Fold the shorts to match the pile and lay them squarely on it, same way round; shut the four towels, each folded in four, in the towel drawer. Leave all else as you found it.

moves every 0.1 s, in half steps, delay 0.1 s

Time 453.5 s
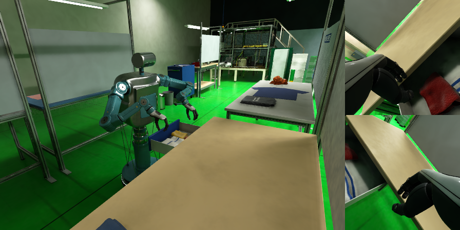C520 R477639547503600499596497474026t515527624i521567625m504567625e388623541 L537652629510599492424512563034t515478624i521429625m504429625e537601718

hold
L502500499
Lt500502500i500498500m500498500
L498500496500504500500
L497500493502508499500
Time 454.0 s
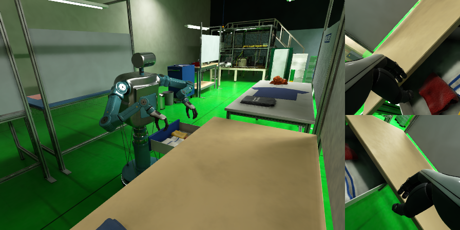C520 R477639547503600499596497474026t515527624i521567625m504567625e388623541 L536650629508599493425510565034t515478624i521429625m504428625e538600718

L498500490502512499500
L498502490500516500500
L496502491501518502500
L495502489501518502500
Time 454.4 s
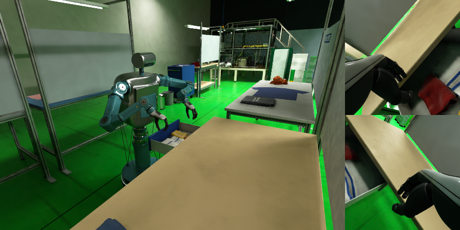C520 R477639547503600499596497474026t515527624i521567625m504567625e388623541 L535650627507599493432510573038t515479624i521427625m504427625e538599718

L493504486503520501500
L493506486503522501500
L492506484503524501500
L492506484501526502500e504490494
